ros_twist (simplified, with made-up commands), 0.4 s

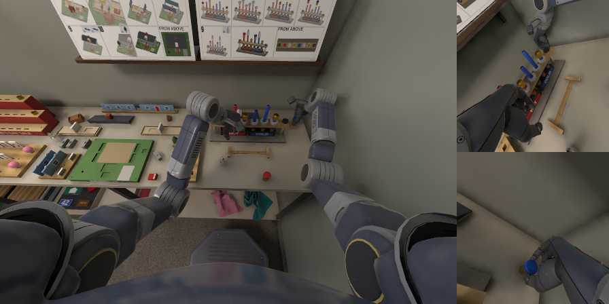R 709 -334 41, 0 0 -100, 99 -13 0, 14, tips 15 27 124, 15 67 125, 7 44 67, -9 40 58, -21 39 53. L 514 1 133, 0 0 -100, -82 57 0, 19, tips 14 -23 124, 15 -71 126, 6 -44 74, -10 -40 66, -21 -39 59. Base. Camera 106 1 609, 56 2 -83, 3 -100 0

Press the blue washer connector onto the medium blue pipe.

right_twist: {linear: {x: -0.010, y: 0.005, z: 0.036}, angular: {x: 0.00, y: 0.00, z: 0.00}}
right_gripper: {position: 0.000}
right_thumb: {thumb_x: 0.000, thumb_y: 0.000, thumb_z: 0.000}
right_index: {index_x: 0.000, index_y: 0.000, index_z: 0.000}
right_middle: {middle_x: 0.000, middle_y: 0.003, middle_z: -0.009}
right_ring: {ring_x: -0.002, ring_y: 0.002, ring_z: -0.002}
right_little: {little_x: -0.001, little_y: 0.002, little_z: -0.003}
left_twist: {linear: {x: 0.000, y: 0.000, z: 0.000}, angular: {x: 0.00, y: 0.00, z: 0.00}}
left_gripper: {position: 0.019}
left_thumb: {thumb_x: 0.000, thumb_y: 0.000, thumb_z: 0.000}
left_index: {index_x: 0.000, index_y: 0.000, index_z: 0.000}
left_middle: {middle_x: 0.000, middle_y: 0.000, middle_z: 0.000}
left_ring: {ring_x: 0.000, ring_y: 0.000, ring_z: 0.000}
left_little: {little_x: 0.000, little_y: 0.000, little_z: 0.000}
cmd_vel: {linear: {x: 0.000, y: 0.000}, angular: {z: 0.000}}
